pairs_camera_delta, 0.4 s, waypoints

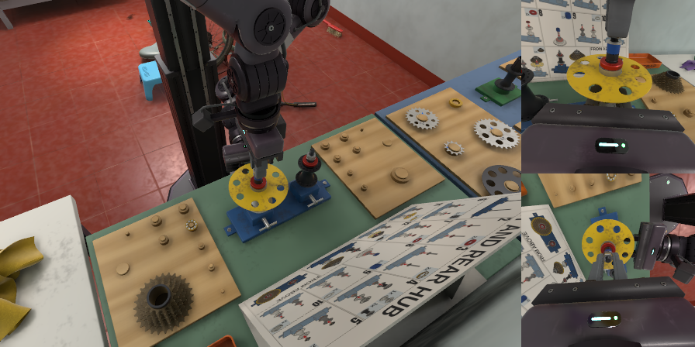R -5 -12 587, 0 60 80, -35 -74 57, 16. L -5 43 664, 24 88 -41, -97 19 -15, 24. Base. Camera 653, 0 -61 -80

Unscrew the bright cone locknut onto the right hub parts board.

R: position x=-1 y=+0 z=+0 rotation rx=+0.0 ry=-17.3 rz=-22.8 grip=-16 | L: position x=+0 y=+0 z=+0 rotation rx=-0.1 ry=+0.0 rz=+0.0 grip=-23 | base forward=+0 left=+0 turn_left=+0.0
